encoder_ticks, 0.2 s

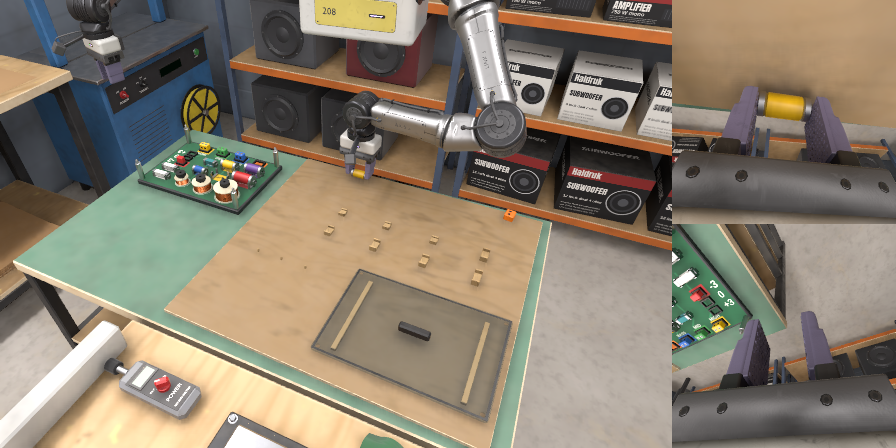R joints 88 102 -99 109 -93 79 -151, 310 -601 228, 0 1 -100, -38 -93 -1, 32. L joints 48 30 -100 128 42 -89 93, 245 73 36, 0 0 -100, -14 -99 0, 45. Torso joints 510. Base. Camera 1237 362 744, -71 -26 -66, -33 94 0
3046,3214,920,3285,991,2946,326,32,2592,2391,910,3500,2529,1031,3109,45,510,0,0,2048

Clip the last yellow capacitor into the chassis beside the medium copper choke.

3046,3214,920,3285,991,2946,326,32,2592,2391,910,3500,2528,1032,3108,35,510,0,0,2048
